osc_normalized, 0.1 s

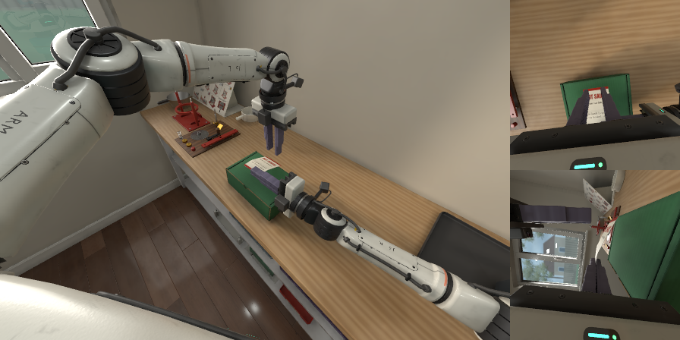R 522 107 149, 55 83 -7, -4 -6 -100, 0. L 613 64 183, 11 -8 -99, -56 -83 0, 28. Base. Head 14 45. Camera 149 19 546, 68 16 -71, 23 -97 0

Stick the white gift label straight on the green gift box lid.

[0.000, 0.000, -0.041, 0.000, 0.000, 0.000, 0.99, 0.000, 0.000, -0.009, 0.000, 0.000, 0.000, 0.56, 0.000, 0.000, 0.000, 0.000, 0.000]
